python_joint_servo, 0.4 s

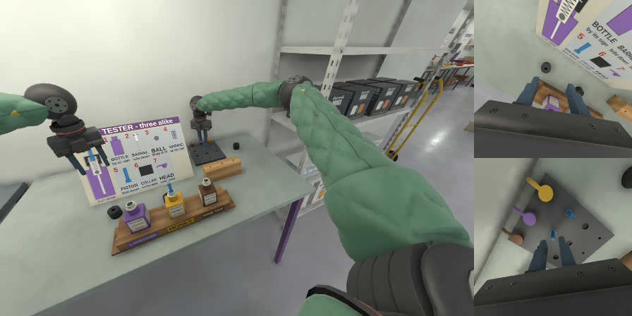R joints 103 28 -117 68 -71 75 74, 987 -225 80, 0 0 -100, -64 -77 0, 23. L joints 105 49 -97 111 -79 91 82, 720 204 212, 0 0 -100, 34 -94 0, 54. Torso joints 624. Base. Camera 145 -38 540, 73 -36 -58, -44 -90 1
right.servo_j([1.804, 0.496, -2.048, 1.185, -1.240, 1.313, 1.296])
right.gripper.move(0.023)
left.servo_j([1.841, 0.856, -1.686, 1.946, -1.381, 1.587, 1.433])
left.gripper.move(0.054)
torso.move(0.624)
base.move(0.000, 0.000, 0.000)

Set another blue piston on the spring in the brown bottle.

right.servo_j([1.781, 0.486, -2.072, 1.176, -1.239, 1.275, 1.293])
